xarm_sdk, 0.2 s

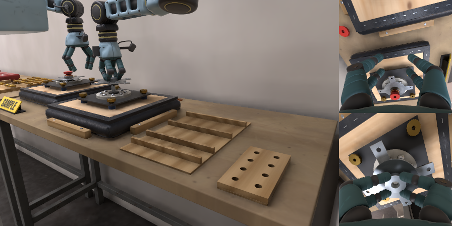R 356 -20 112, 0 -1 -100, -42 -91 0, 13, tips 19 -15 107, 19 14 107, -19 15 107, -19 -16 108. L 403 225 150, 0 0 -100, -98 21 0, 49, tips 18 33 131, 19 -33 131, -19 -33 131, -19 33 131. Base. Camera -182 -669 255, 76 58 -30, 60 -80 -3
right.set_servo_cartesian([356.4, -20.3, 112.3, 179.8, -0.3, -24.9])
right.set_gripper_position(99)
right.move_thumb(18.6, -14.8, 106.7)
right.move_index(18.6, 14.4, 107.0)
right.move_middle(-18.6, 15.3, 107.3)
right.move_ring(-18.6, -15.5, 107.6)
left.set_servo_cartesian([402.7, 225.3, 149.9, -179.9, 0.0, -102.1])
left.set_gripper_position(373)
left.move_thumb(18.4, 32.7, 131.3)
left.move_index(18.6, -32.6, 131.2)
left.move_middle(-18.6, -32.7, 130.8)
left.move_ring(-18.6, 32.6, 131.3)
base.move(0.0, 0.0, 0.0)

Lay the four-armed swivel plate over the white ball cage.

right.set_servo_cartesian([356.6, -20.6, 113.9, 180.1, -1.0, -24.2])
right.set_gripper_position(0)
right.move_thumb(18.5, -8.5, 102.0)
right.move_index(18.6, 3.0, 98.5)
right.move_middle(-18.6, 2.9, 97.5)
right.move_ring(-18.6, -1.5, 96.6)
left.set_servo_cartesian([402.5, 225.2, 150.0, -179.9, 0.1, -102.1])
left.set_gripper_position(375)
left.move_thumb(18.4, 32.9, 131.3)
left.move_index(18.6, -32.9, 131.2)
left.move_middle(-18.6, -32.7, 131.6)
left.move_ring(-18.6, 32.2, 131.5)
